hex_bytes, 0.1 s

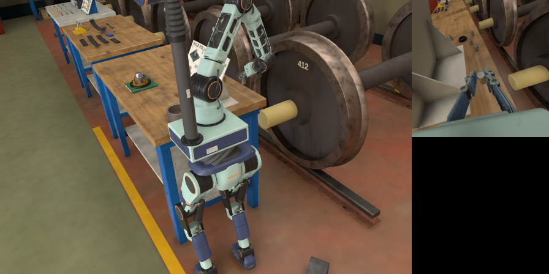R 139 757 1740, -33 57 75, 91 0 40, 23. Base. Camera 1730, -5 55 84, 100 9 0

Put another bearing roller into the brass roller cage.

9067ED75F8057FB7FAFF4800800800
